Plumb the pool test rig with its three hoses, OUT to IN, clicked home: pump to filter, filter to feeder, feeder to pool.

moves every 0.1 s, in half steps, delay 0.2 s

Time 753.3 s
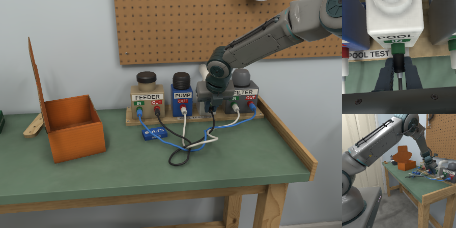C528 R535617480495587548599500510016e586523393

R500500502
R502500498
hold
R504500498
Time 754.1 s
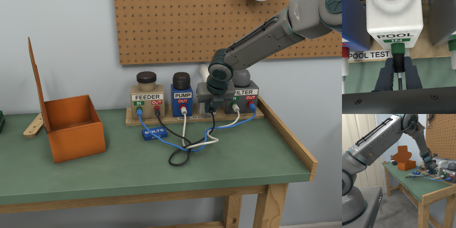C528 R535617480494586551599501511016e586521391

R503480490
R503462477
R504442463
R505430453
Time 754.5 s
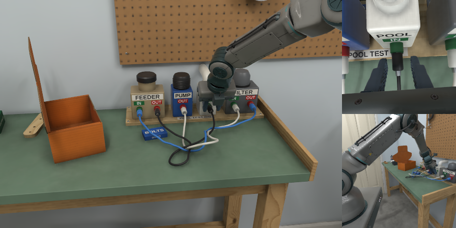C528 R536614479495586551599500511036e586519390

R506424447
R505426443
R506432445e522450447
R506440449
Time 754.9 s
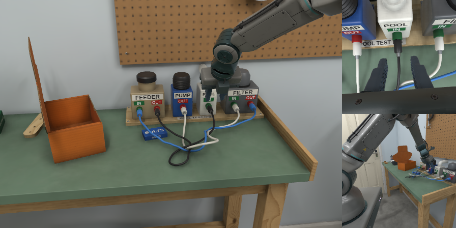C528 R537599469495586551599500511036e588508381

R505454459
R502468470
R500484486
R502494496
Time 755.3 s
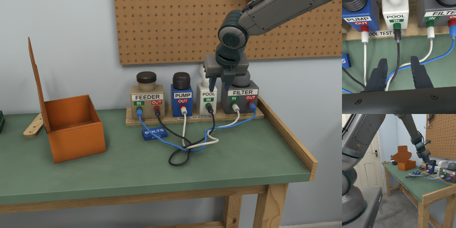C528 R538588459495586551599500511036e592499370

hold
hold
hold
hold
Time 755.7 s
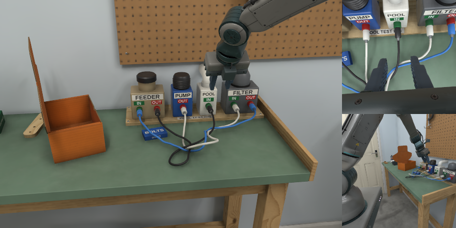C528 R538586458495586551599500511036e592497368

hold
hold
hold
hold
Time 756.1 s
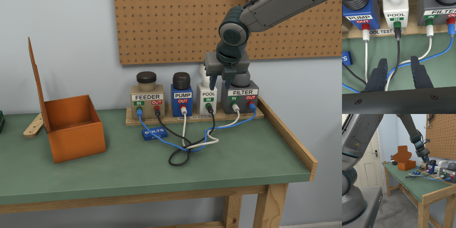C528 R538586458495586551599500511036e592497368

hold
hold
hold
hold
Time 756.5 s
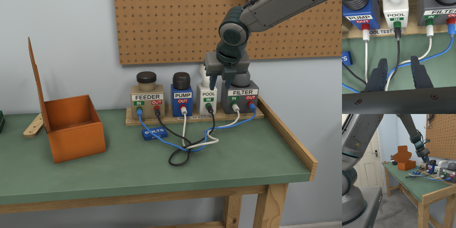C528 R538586458495586551599500511036e592497368

done
